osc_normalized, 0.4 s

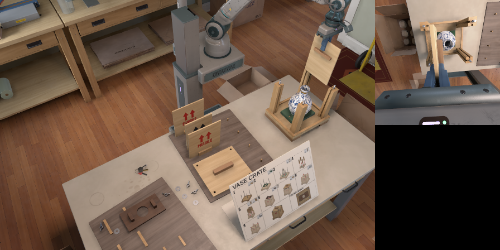R 293 -527 459, -1 -1 -100, -100 1 1, 6. Base. Camera -814 -1258 1361, 29 57 -77, 86 -50 -5

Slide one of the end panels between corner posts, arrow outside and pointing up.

[0.185, -0.016, -0.013, 0.000, 0.000, 0.000, 1.00, 0.000, 0.000, 0.000]
